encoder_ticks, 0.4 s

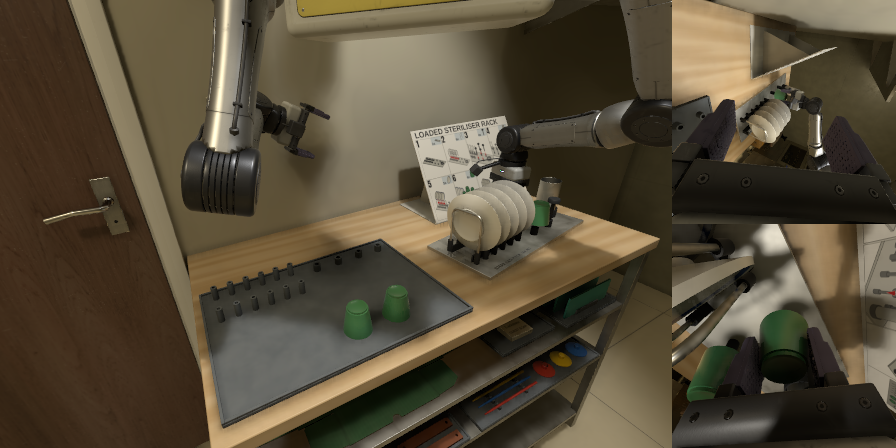R joints 22 34 -51 83 41 -75 97, 440 -262 89, -1 0 -100, 88 48 0, 48. L joints -33 0 25 136 69 -72 21, 277 248 310, 65 -61 -45, 24 -39 89, 94. Torso joints 623. Base. Camera -530 -31 474, 86 25 -45, 25 -97 -6
2298,2440,1473,2993,2509,1193,3149,48,1671,2047,2335,3595,2833,1226,2283,94,623,0,0,2048

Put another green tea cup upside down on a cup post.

2298,2440,1473,2993,2509,1193,3150,72,1671,2047,2335,3595,2833,1226,2283,94,623,0,0,2048
